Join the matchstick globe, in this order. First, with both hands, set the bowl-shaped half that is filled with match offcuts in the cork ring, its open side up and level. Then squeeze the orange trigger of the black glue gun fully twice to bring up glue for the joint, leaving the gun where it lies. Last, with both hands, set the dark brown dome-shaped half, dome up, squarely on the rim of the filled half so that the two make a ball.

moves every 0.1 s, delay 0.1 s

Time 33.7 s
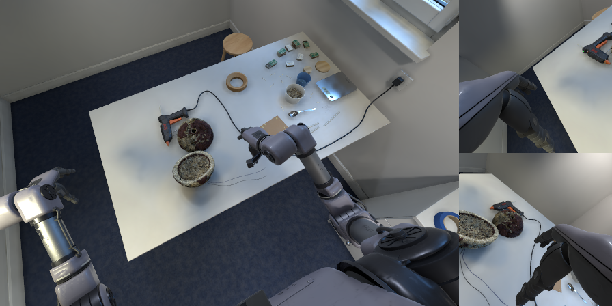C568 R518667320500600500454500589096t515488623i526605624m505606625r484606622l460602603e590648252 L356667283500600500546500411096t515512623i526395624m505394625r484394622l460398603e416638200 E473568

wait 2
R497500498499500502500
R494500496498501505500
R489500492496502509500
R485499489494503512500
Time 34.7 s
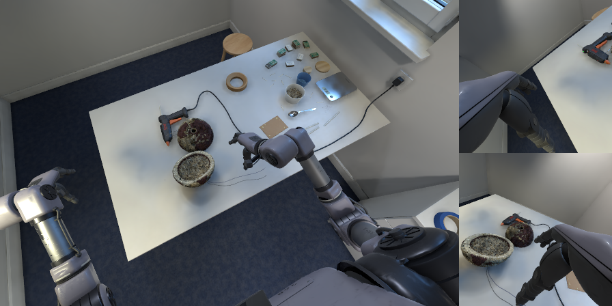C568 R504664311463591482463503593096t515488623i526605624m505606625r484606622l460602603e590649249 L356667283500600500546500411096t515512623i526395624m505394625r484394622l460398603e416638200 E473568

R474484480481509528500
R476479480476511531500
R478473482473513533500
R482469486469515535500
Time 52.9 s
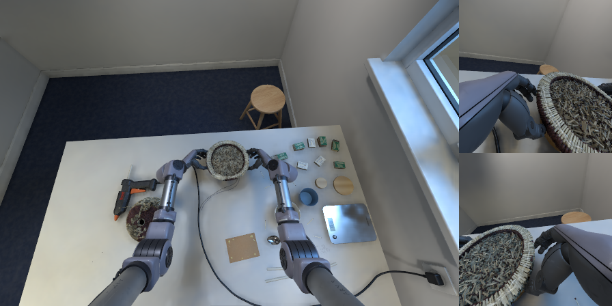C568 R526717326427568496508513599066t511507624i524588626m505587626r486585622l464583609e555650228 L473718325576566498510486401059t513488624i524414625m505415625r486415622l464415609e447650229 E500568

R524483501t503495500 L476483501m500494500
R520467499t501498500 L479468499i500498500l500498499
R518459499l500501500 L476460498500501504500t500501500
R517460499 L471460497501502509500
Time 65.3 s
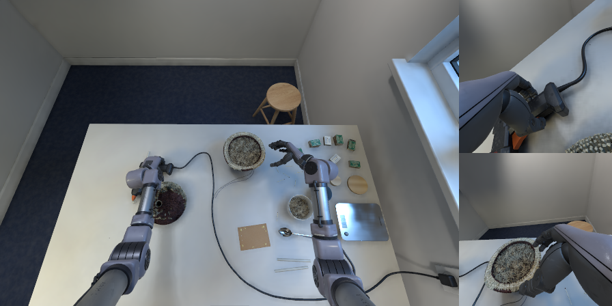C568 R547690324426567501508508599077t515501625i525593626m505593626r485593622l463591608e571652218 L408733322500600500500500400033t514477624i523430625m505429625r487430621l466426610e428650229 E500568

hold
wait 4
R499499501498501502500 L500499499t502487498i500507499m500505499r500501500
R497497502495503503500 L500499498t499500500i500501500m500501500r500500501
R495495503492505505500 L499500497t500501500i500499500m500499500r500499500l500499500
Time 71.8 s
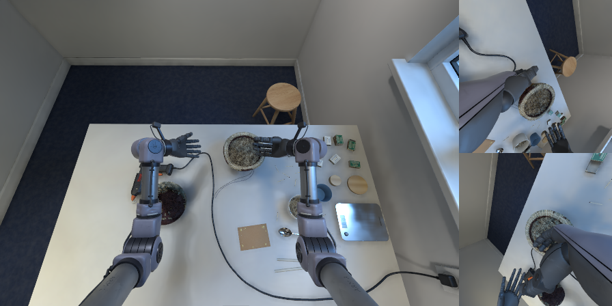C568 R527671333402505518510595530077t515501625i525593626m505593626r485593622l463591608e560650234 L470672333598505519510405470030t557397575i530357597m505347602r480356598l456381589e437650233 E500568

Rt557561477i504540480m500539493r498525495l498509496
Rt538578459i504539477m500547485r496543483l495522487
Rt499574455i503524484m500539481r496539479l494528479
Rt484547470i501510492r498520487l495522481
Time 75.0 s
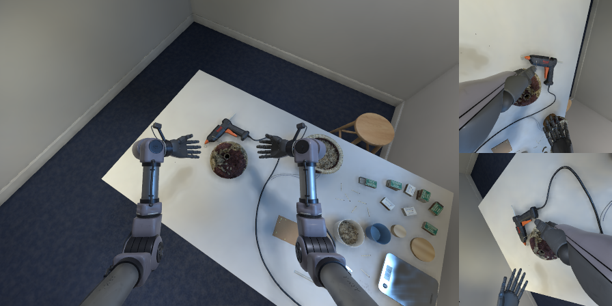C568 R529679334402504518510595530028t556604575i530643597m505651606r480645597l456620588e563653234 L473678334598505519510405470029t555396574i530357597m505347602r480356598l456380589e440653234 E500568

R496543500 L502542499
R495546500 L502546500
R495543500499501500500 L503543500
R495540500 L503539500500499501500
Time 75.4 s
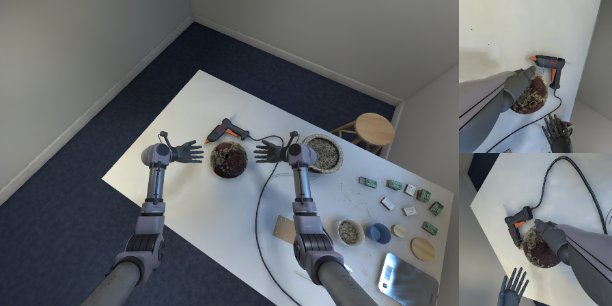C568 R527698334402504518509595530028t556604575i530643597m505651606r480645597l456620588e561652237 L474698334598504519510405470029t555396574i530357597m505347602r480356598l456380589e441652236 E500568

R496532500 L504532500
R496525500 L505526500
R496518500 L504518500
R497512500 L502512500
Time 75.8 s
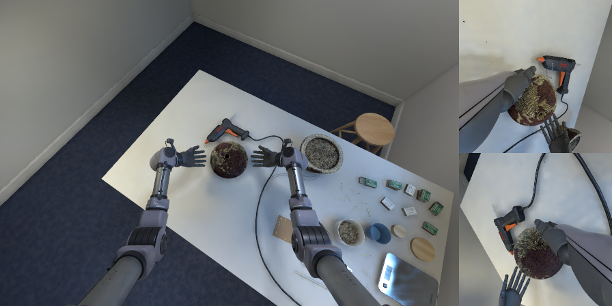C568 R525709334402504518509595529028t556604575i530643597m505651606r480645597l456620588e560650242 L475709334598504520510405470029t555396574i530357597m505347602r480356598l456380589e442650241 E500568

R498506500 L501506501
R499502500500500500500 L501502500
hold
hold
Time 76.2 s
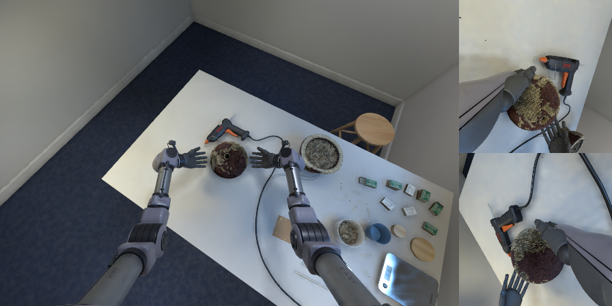C568 R524711334402504518509595530028t556604575i530643597m505651606r480645597l456620588e559650243 L476711334598505520511405470029t555396574i530357597m505347602r480356598l456380589e443650241 E500568

hold
hold
R496500500 L504500500
R489501500 L511501500
R483501500 L517502500
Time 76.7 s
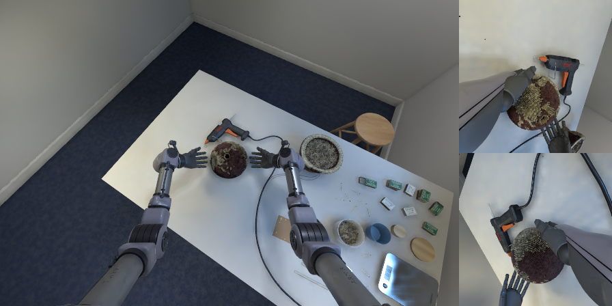C568 R522711334402504518509595529028t556604575i530643597m505651606r480645597l456620588e558650243 L478711334598505520511405470029t555396574i530357597m505347602r480356598l456380589e444650241 E500568

R480501500500500499500 L519502500
R479501499 L519502500m500501501
R479501499m500501499 L519502499m500501502
Rr500498502 L516501498500501496500m500502503r500502503
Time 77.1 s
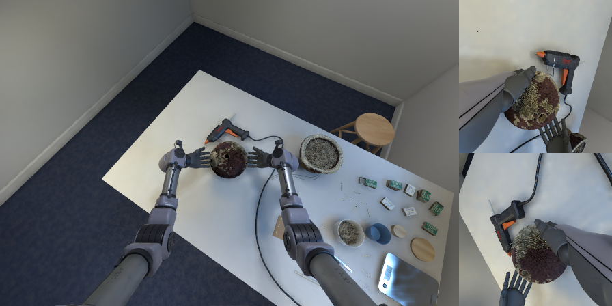C568 R517712335402510519515594530031t556604575i530643597m505658596r479649592l456620588e553650242 L483712334597510521516406470032t555396574i530357597m505340593r479350590l456380589e449650241 E500568

R487501497m500498502r501496506 L513501498m500504506
Rm500497503r501494508 Lm500507509r501506508
Rm500496505r501493510 Lm500508511r501507509
R491501496m500495505r501492510 L509501496m500509512r501508511
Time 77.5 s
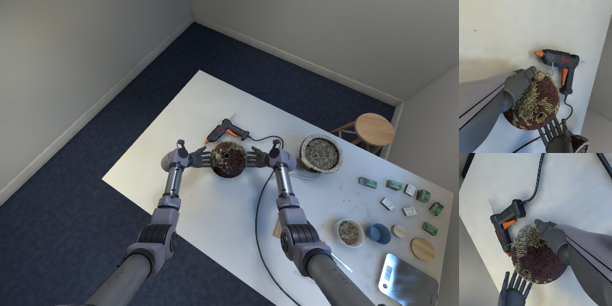C568 R517712335402511519516594530032t556604575i530643597m505658596r479650591l456620588e552650242 L484712335597511520517406470032t555396574i530357597m505340593r479349589l456380588e450650241 E500568

R491497496m500495505r501491511 L509497496m500509512r501508511
R490490496m500495505r501491511 L510490497m500511514r501509512
R490478498m500495504r501490511 L510478498m500512515r501512515
R490465501m500496504r501489512 L510464501m500514517r502514517
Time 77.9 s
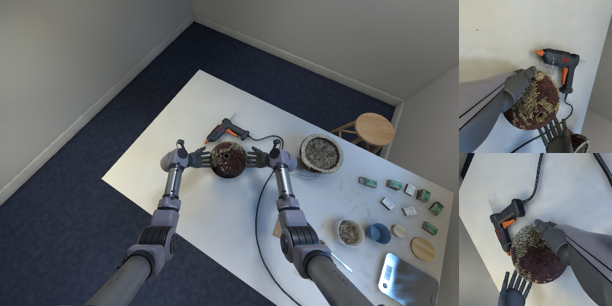C568 R517708334402511519516594529032t556604575i530643597m505659595r479650591l456620588e552651239 L483709334597511520516406470032t555396574i530357597m505340593r479349590l456380588e450651239 E500568

R490456503501499507500m500495504r501488513 L510456503m500516518r502516517
R491452504m500494506r502486516 L510452504500501493500m500517518r502515516
R491450508m500492508 L511451508m500517517r502515515
R491450511m500490511r502484519 L512450511m500516515
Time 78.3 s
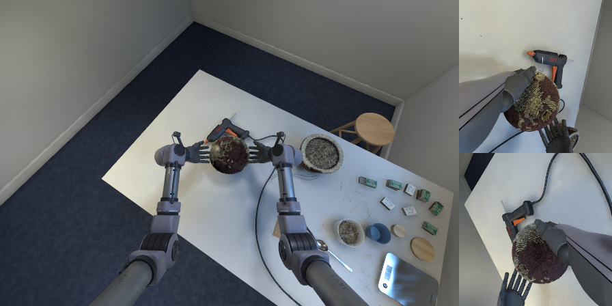C568 R517688336403512519517594530031t556604575i530643597m505658593r479651588l456620588e550652236 L484688336597511520517406471029t555396574i530357597m505346601r480354596l456380588e452652236 E500568

R492455512r502482520 L511456512m500515515r502513513
R492462510m500492510 L510463510m500513513r502513513
R496473507m500498504 L505473508m500499500r501509508
R498482505m500500502r499505495 L503481505m500490490r499495495
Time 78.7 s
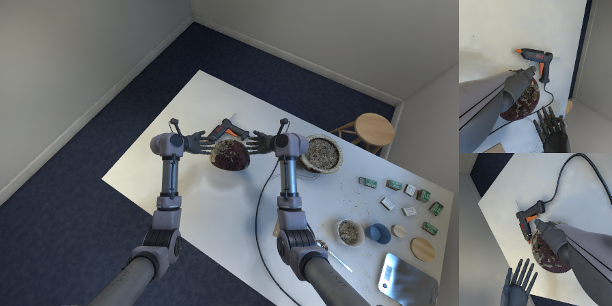C568 R515675340402506519512595530027t555604575i530643597m505650604r481634608l456620588e549651240 L487675340598506520512405470023t555396574i530357597m505359614r481367609l456380588e453650240 E500568

R499490503m500501500r499509492 L502489503m500488488r499492492
R499495501m500501500r499509491 Lm500492492r499491491
Rm500502499r499505495 Lm500496496r499493494
Rm500502498
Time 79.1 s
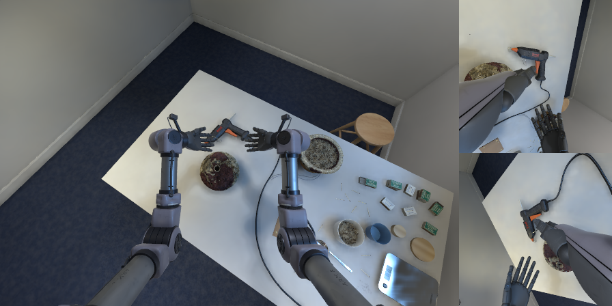C568 R514672340402505518510595530028t555604575i530643597m505651604r480643599l456620588e549650241 L487672341598505519511405470029t555396574i530357597m505347603r480357600l456380588e453650240 E500568

Rm500502498 Lr500498498
Lr500499499
Lr500500499
Lr500501500 B498499503
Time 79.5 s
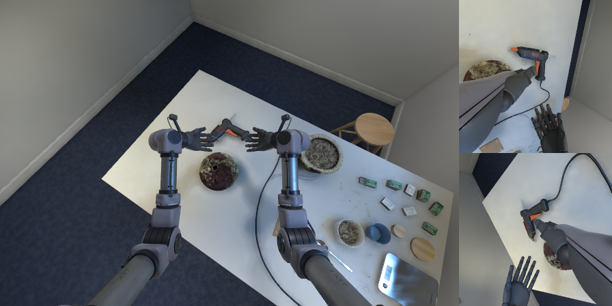C568 R514672340402505518510595530029t555604575i530643597m505653602r480645598l456620588e550650241 L487672341598505519510405470029t555396574i530357597m505347602r480356598l456380588e453650240 E500568

Lr500500499 B489496516
B476491534
B467487547
B466486547
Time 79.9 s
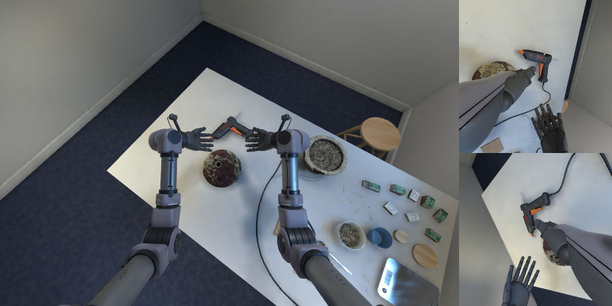C568 R504664331401505513509595530029t555604575i530643597m505653602r480645598l456620588e545642235 L477665330597505524512405471029t555396574i530357597m505347602r480356598l456380588e448642232 E500568

B474490536
B487495518
hold
hold
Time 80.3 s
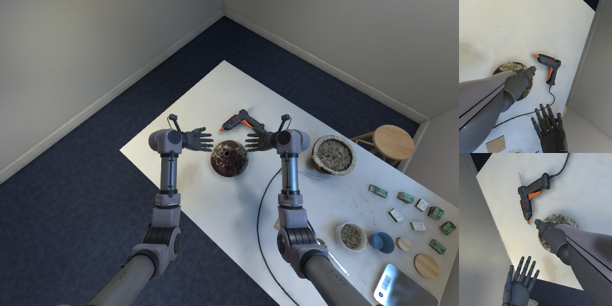C568 R517669336402505518510595530029t555604575i530643597m505653602r480645598l456620588e552647236 L489669336598505520511405470029t555396574i530357597m505347602r480356597l456380588e456647236 E500568

hold
hold
hold
hold
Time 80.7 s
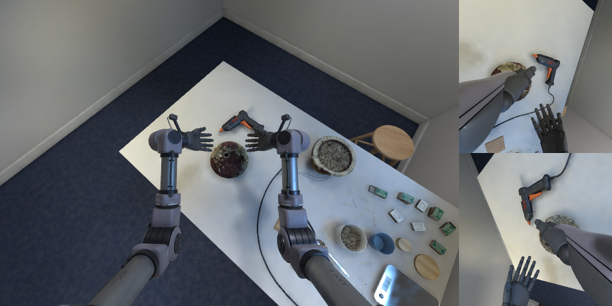C568 R516669336402505518510595530029t555604575i530643597m505653602r480645598l456620588e552647236 L489669336598505520511405470029t555396574i530357597m505347602r480356597l456380588e455647236 E500568

R503507499 L497507498
R506516497 L494516497
R511528494 L489528494
R515536492 L485536492
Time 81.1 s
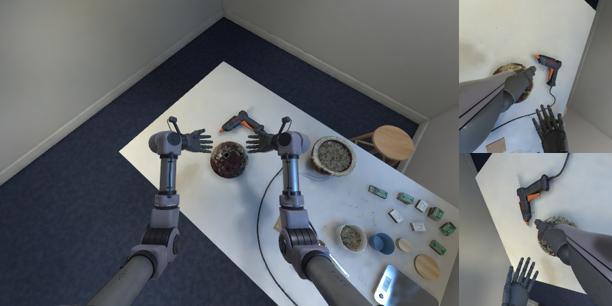C568 R519675335402505518510595530029t555604575i530643597m505653602r480645598l456620588e554648235 L487675335598505520510405470029t555396574i530357597m505347602r480356597l456380588e453648234 E500568

R518544491 L481544490
R519547491 L481547490
R518547491 L482547491
R514542493 L486542493
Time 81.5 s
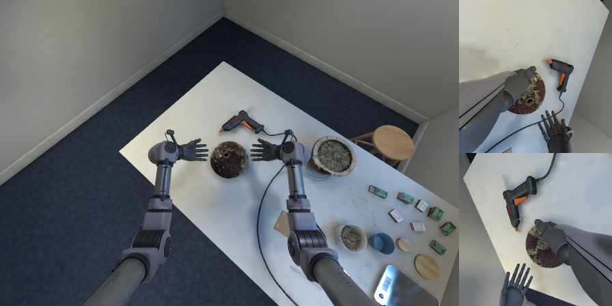C568 R527696330402504518510595530029t555604575i530643597m505653602r480645598l456620588e561648234 L479696330598504519510405470029t555396574i530357597m505347602r480356597l456380588e446648233 E500568

R507536495 L493536495
R500528498 L500528498
R497520499 L503520499
R497514500 L503514500
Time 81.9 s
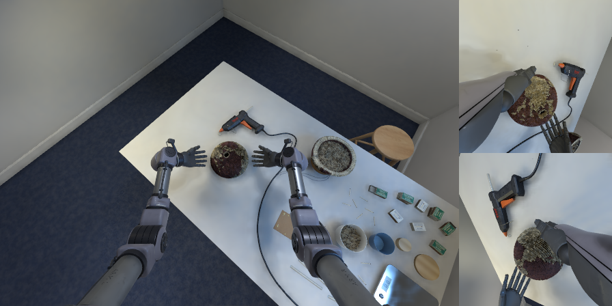C568 R528707330402504518510595530029t555604575i530643597m505653602r480645598l456620588e562647237 L478707329598504520510405470029t555396574i530357597m505347602r480356597l456380588e445647236 E500568

R498507500 L502507500
hold
hold
hold
hold
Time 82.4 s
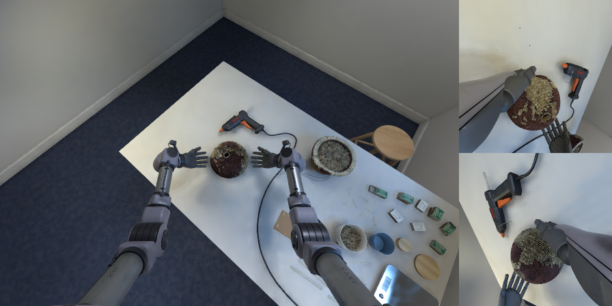C568 R527708330402505518510595530029t555604575i530643597m505653602r480645598l456620588e562647238 L478708329598505520511405470029t555396574i530357597m505347602r480356597l456380588e445646237 E500568

R498500500 L501500500
R492501501 L508501500
R485501501 L515501500
R481501501 L519501501
R480501500 L519501501500499500500
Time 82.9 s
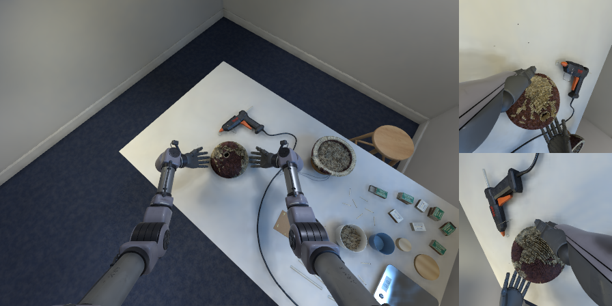C568 R523709330402505518510595530029t555604575i530643597m505654601r480645597l456620588e559647238 L482709329598505520511405470029t555396574i530357597m505346602r480355597l456380588e449646237 E500568

R479501500499500501500r500499501 L520501500m500501501
R482501499499500503500r500496505 L519501498r500504505
R486501498m500494508r501495507 Lr501506508
Rm500492510r501494508 Lm500505506r501508511
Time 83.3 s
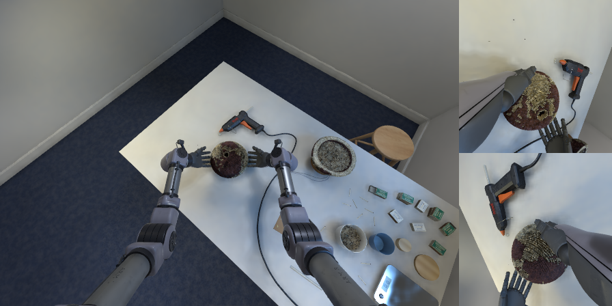C568 R519709331402510519516594530032t555604575i530643597m505659594r479651589l456620588e555647238 L486709330597511521517406470032t555396574i530357597m505341594r479349589l456380588e452647236 E500568

Rm500491511r501492510 Lm500505507r501509512
Rm500490512r501490512 Lm500507508r501510513
R490499496m500490512r501491511 L510500497m500508510r501511514
R489495496m500489513 L510496497m500508510r501512515
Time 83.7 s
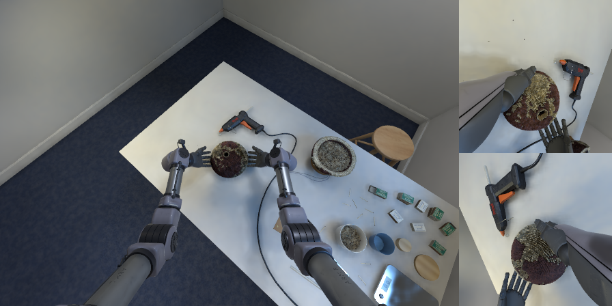C568 R519709331402511519516594530032t555604575i530643597m505658595r479650590l456621588e555647237 L486709330597511521517406470032t555396574i530357597m505341595r479349589l456380588e453647236 E500568

R489490497m500488514r501490511l500500499 L511491497m500509511r501511514
R490485499m500487515r501489512 L510486498m500510512r502513515
R490482500m500486516r501488514 L510481500m500511514r502515517
R489484500m500488514r501488514l499503496 L511483501m500512514r502517518
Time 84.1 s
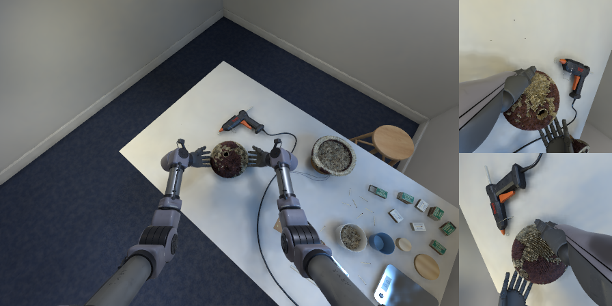C568 R520705330402511519516594530031t555604575i530643597m505658596r479649591l457619590e555648235 L486705330597511521517406470031t555396574i530357597m505342596r479350590l456379587e453648234 E500568

R489488499m500487515r501488514 L511488500m500513515r502515517
R489492499m500486515r502487515 L512492500m500515516
Rm500485516r502486516 Lm500515516r502515516
Rm500485516r502485516 Lm500516516r502516517
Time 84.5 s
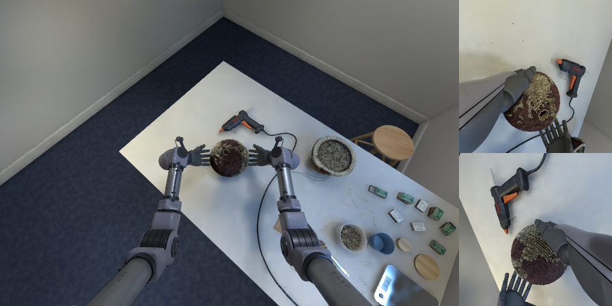C568 R520702330403512519517594530031t555604575i530643597m505657597r479649592l456620588e554648234 L486702330597512521518406470031t555396574i530357597m505344598r479351592l456379587e453648233 E500568

Rm500483517r502484517 Lm500516516r502517518
Rm500483518r502483517 Lm500516516r502518518
Rm500482518r502482518 Lm500516516l500500499
Rm500481518r502481518 Lm500517516r502519518l500499498
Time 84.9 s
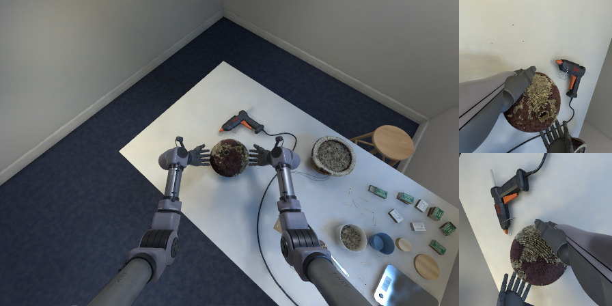C568 R520703330403512519518594530030t555604575i530643597m505656599r480647594l456620588e554648234 L485703330597512521519406470030t555396574i530357597m505345600r480353595l456379587e453648233 E500568

Rr502481518 Lr502520518l500499499
R486494500r502481518 L514494500r502519517l500499499
R486487500m500482516 L513487500r502519517
R486479501m500482516r502482517 L513479501r502519517l500498498
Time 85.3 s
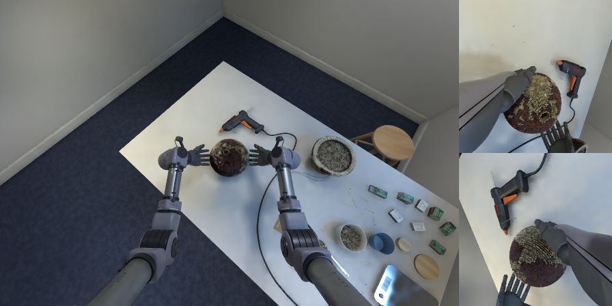C568 R521702330403513519518594530029t555604575i530643597m505654602r480645597l456620588e554648233 L485702330597513521519406470029t555396574i530357597m505347602r480355597l456379587e453649232 E500568

R486470502r502482516 L513470502l500499499
R487465502 L514465502m500515514
R487462502m500484514r502483514 L513462502l500499499
R487462502 L513462502r502519516
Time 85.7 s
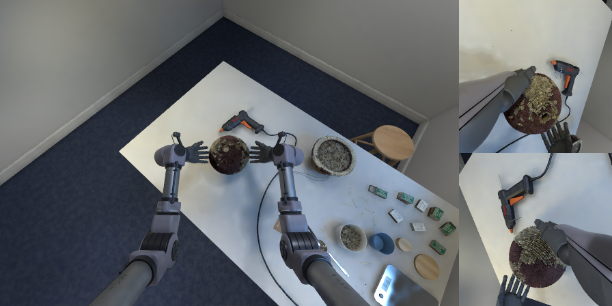C568 R521689331403513519519594529028t555604575i530643597m505652604r480643599l456620588e554649231 L484689330597513522519406471028t555396574i530357597m505348603r480355598l456378586e454649230 E500568

R487461503m500485513 L512462503m500514513
R487463503m500486513 L513463503
R488466502 L513466503m500513512
R488472501m500487512 L512472502m500512511
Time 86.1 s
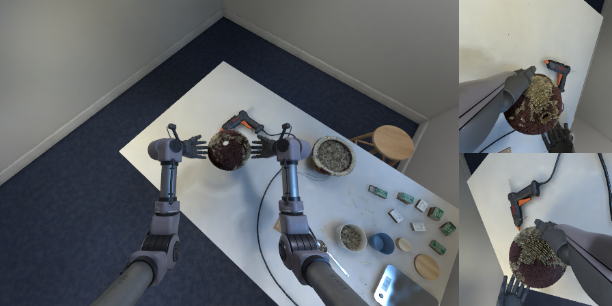C568 R521676332403513520518594529028t555604575i530643597m505652604r480643599l456620588e553649232 L484676331597513522519406471028t555396574i530357597m505348604r480356598l456378585e455649231 E500568

R488480501 L511479502
R488487501m500487512 L511486501m500511510
Rr502485514 Lr502517515
Rm500488511 Lm500510509
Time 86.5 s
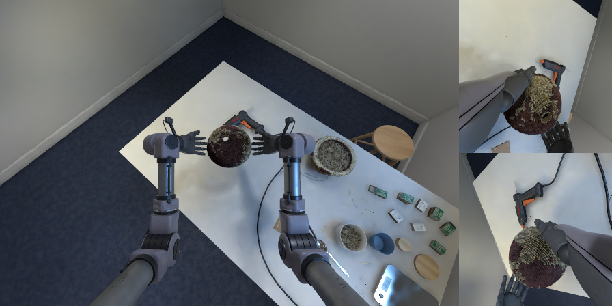C568 R521670332403512519518594529028t555604575i530643597m505652604r480643599l456620588e553649233 L484669332597513521519406471028t555396574i530357597m505349604r480357599l456378585e454649232 E500568

Rr502485513
Rm500488511r502486513 Lm500510509r502516515
Lm500510509r502516515
Lm500510509
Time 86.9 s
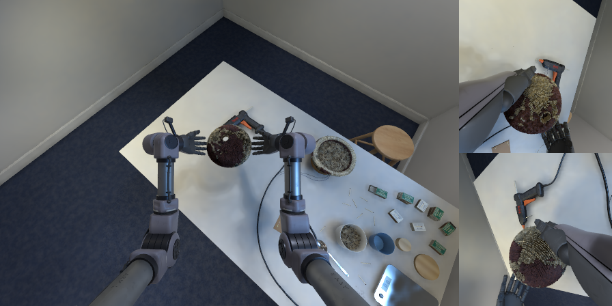C568 R521670332403512519517594529029t555604575i530643597m505652603r480644598l456620588e553649233 L484669332597512521518406471028t555396574i530357597m505348603r480355598l456378585e454649232 E500568

Rm500489511r502486513 Lr502516514 B503497494
Lm500510510r502515514 B508492482
Rm500489511 B513486468
Rm500489511r502486513 Lr502517515 B518480456
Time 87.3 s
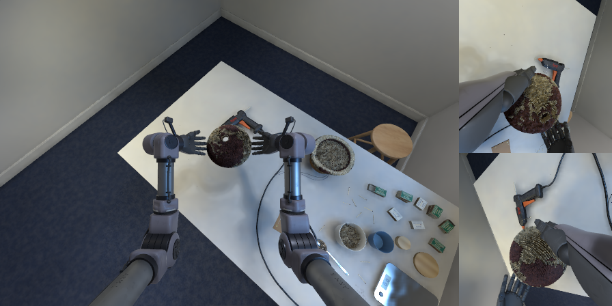C568 R524672339403511523518594529029t555604575i530643597m505653603r480645598l456620588e553651238 L487672340598512517517406470029t555396574i530357597m505347602r480355597l456378585e455651243 E500568

Rm500489510 Lm500510510r502517515 B523474444
B526470435
Lr502517515 B529467428
Rr502486513 B530465424
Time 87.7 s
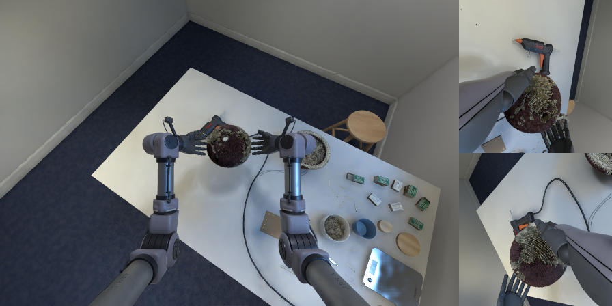C568 R534666340405511528520594528029t555604575i530643597m505653602r480645598l456620588e556645238 L497666343599512512515406470029t555396574i530357597m505347602r480355597l456378585e458645246 E500568

B531464423
Lr502517515 B530464424
Lm500509510 B529466427
Rr502485513 B527469432
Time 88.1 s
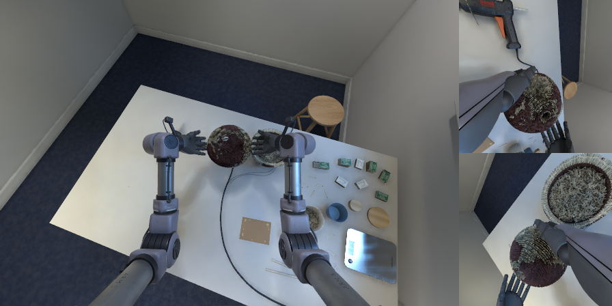C568 R533665339404511527519594529029t555604575i530643597m505653602r480645597l456620588e556644237 L496665342598512513515406470029t555396574i530357597m505347602r480355597l456378585e458644245 E500568

B523473441
Lm500510510 B519478451
Lm500511511r502517515 B515483463
B510490477
